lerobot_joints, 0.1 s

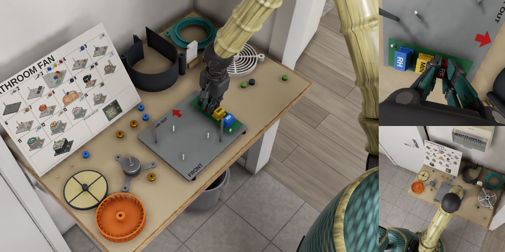R joints 145 21 -8 120 -32 -21 -65, 622 -398 917, 7 -1 -100, 96 -26 7, 14. Torso joints 649. Base. Camera 242 423 2008, 29 -52 -80, -87 -49 0
{"j1.pos": 144.9, "j2.pos": 20.6, "j3.pos": -8.4, "j4.pos": 119.9, "j5.pos": -31.9, "j6.pos": -20.6, "j7.pos": -64.6, "grip.pos": 13, "t1.pos": 648.6, "forward.pos": 0.0, "left.pos": 0.0, "turn_left.pos": 0.0}

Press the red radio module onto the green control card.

{"j1.pos": 144.2, "j2.pos": 21.2, "j3.pos": -7.7, "j4.pos": 118.9, "j5.pos": -31.6, "j6.pos": -22.3, "j7.pos": -65.0, "grip.pos": 0, "t1.pos": 648.6, "forward.pos": 0.0, "left.pos": 0.0, "turn_left.pos": 0.0}
